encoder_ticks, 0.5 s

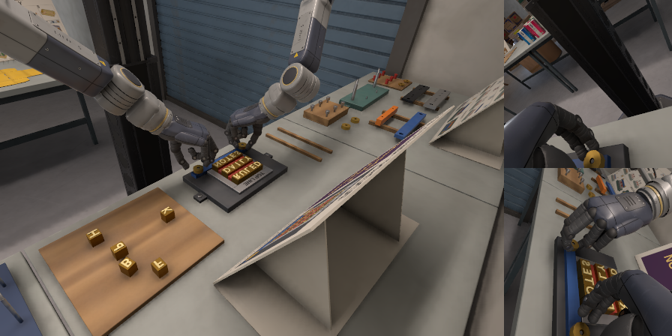R joints 46 81 -147 114 -18 -18 87, 308 -84 903, 2 8 -100, 45 89 8, 30, tips 16 24 124, 24 69 125, 7 70 125, -10 41 66, -22 39 59. L joints 19 80 -131 77 -43 62 56, 317 75 890, -8 -4 -100, 92 39 -9, 17, tips 15 -32 124, 24 -65 125, 6 -63 125, -10 -41 57, -22 -41 51. Torso joints 708. Base. Camera 771 -429 1305, -52 62 -59, 75 66 5
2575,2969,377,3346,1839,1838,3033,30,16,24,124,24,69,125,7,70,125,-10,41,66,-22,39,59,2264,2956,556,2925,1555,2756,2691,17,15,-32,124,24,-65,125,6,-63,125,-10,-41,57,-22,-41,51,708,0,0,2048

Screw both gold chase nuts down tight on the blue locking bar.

2711,2667,397,3413,1875,1313,3049,30,16,25,124,24,69,125,7,70,125,-10,41,66,-21,39,59,2126,2930,595,2843,1428,2942,2526,2,15,-40,122,22,-58,124,6,-57,123,-10,-42,56,-21,-41,51,711,0,0,2048
